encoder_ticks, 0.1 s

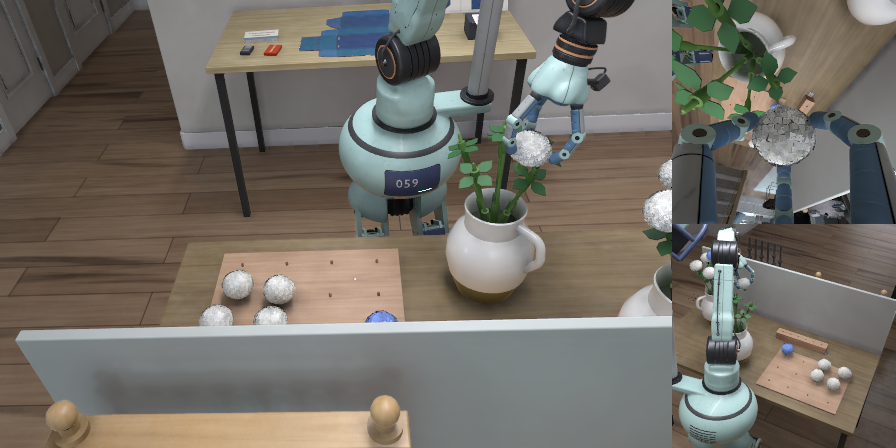R joints -20 14 87 -18 77 39, 466 98 426, 3 -26 -96, 97 -23 9, 66, tips 0 -41 146, 35 20 147, -35 20 146. Torso joints 285. Base. Camera 1233 -304 930, -78 6 -63, 13 99 -6
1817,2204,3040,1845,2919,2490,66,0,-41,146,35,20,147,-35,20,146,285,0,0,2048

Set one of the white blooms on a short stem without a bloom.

1736,2195,3042,1830,2970,2567,51,0,-35,145,27,15,145,-27,16,145,285,0,0,2048
